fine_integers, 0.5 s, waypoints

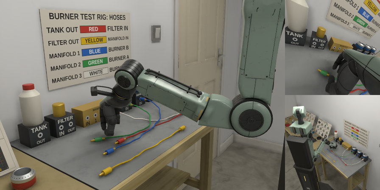R 506 -163 27, 15 4 -99, 41 -91 2, 13, tips 22 33 128, 23 79 130, 8 53 90, -13 48 79. Base. Camera 304 675 383, 8 -96 -25, -100 -8 -2
50596,-16329,2723,-30494,-6612,-2420,1342,2236,3341,12826,2337,7934,13040,825,5251,8959,-1337,4847,7936,0,0,0

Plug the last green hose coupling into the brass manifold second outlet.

52024,-15682,1684,-30479,-6581,-2447,1351,2240,3335,12827,2301,7935,13033,826,5254,8973,-1336,4828,7941,0,-1,0
